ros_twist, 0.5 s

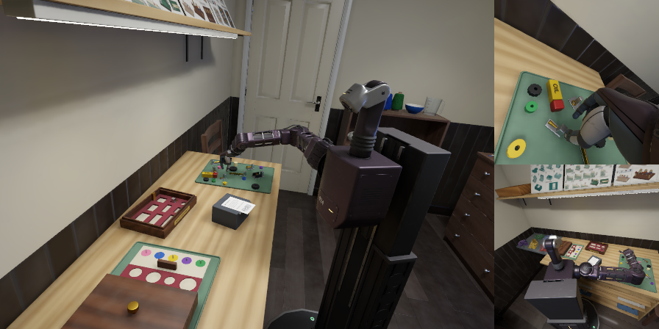R 339 -610 59, 0 0 -100, 51 -86 0, 12, tips 12 22 104, 13 57 105, 6 36 62, -9 34 56, -18 33 50. Base. Camera 583 670 669, -25 -88 -41, -97 23 8

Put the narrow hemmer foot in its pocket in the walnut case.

twist: {linear: {x: 0.002, y: 0.001, z: -0.050}, angular: {x: 0.00, y: 0.00, z: 0.00}}
gripper: {position: 0.007}
thumb: {thumb_x: 0.000, thumb_y: 0.007, thumb_z: -0.002}
index: {index_x: 0.002, index_y: -0.010, index_z: -0.002}
middle: {middle_x: 0.000, middle_y: 0.000, middle_z: -0.002}
ring: {ring_x: 0.000, ring_y: 0.000, ring_z: -0.002}
little: {little_x: 0.000, little_y: 0.000, little_z: -0.002}
cmd_vel: {linear: {x: 0.000, y: 0.000}, angular: {z: 0.000}}
